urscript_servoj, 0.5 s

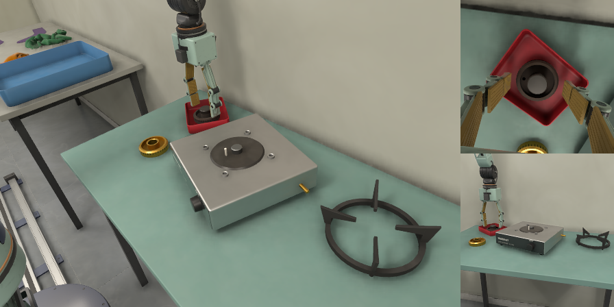R joints 1 48 103 0 28 0, 806 -14 57, 0 0 -100, -2 -100 0, 106. Torso joints 143. Camera 278 -829 565, 48 64 -60, 75 -66 -11
servoj([0.0187, 0.8449, 1.8061, 0.0060, 0.4925, -0.0037])
rq_move(102)
set_torso([0.143])

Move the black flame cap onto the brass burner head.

servoj([0.0187, 0.8459, 1.8044, 0.0062, 0.4945, 0.0021])
rq_move(160)
